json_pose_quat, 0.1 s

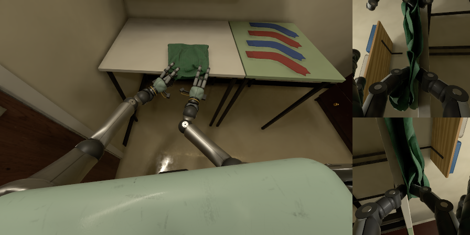R 673 -218 755, 89 -42 18, -19 3 98, 0, tips 0 -14 146, 23 89 140, 0 3 147, -23 84 143. L 707 -66 757, 53 -84 12, 18 -3 -98, 0, tips 0 14 144, 23 -80 144, 0 -4 148, -23 -78 145. Base. Head -6 59. Camera 122 -7 1258, 51 -6 -86, -11 -99 0
{"right": {"position": [0.673, -0.218, 0.755], "rotation": [0.640, 0.549, 0.326, 0.427], "gripper": 0.000, "thumb": [0.000, -0.014, 0.146], "index": [0.023, 0.089, 0.140], "middle": [0.000, 0.003, 0.147], "ring": [-0.023, 0.084, 0.143]}, "left": {"position": [0.707, -0.066, 0.757], "rotation": [0.257, -0.137, 0.648, -0.704], "gripper": 0.000, "thumb": [0.000, 0.014, 0.144], "index": [0.023, -0.080, 0.144], "middle": [0.000, -0.004, 0.148], "ring": [-0.023, -0.078, 0.145]}, "base": [0.000, 0.000, 0.000], "head": [-0.110, 1.026]}

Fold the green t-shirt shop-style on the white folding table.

{"right": {"position": [0.666, -0.216, 0.755], "rotation": [0.638, 0.551, 0.329, 0.425], "thumb": [0.000, 0.020, 0.124], "index": [0.023, 0.090, 0.140], "middle": [0.000, -0.044, 0.106], "ring": [-0.023, 0.089, 0.139]}, "left": {"position": [0.702, -0.065, 0.758], "rotation": [0.254, -0.140, 0.649, -0.703], "thumb": [0.000, -0.018, 0.125], "index": [0.023, -0.078, 0.145], "middle": [0.000, 0.043, 0.106]}}
